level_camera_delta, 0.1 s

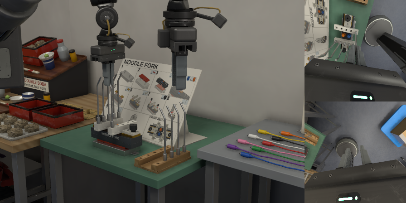R 57 198 967, -1 100 0, 17 0 -99, 28. L -144 299 1470, 0 100 0, -68 0 -74, 4. Base. Camera 549, 0 24 97, 100 0 0

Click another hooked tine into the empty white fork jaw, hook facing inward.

R500500500 L499501501500500500515 B500500500
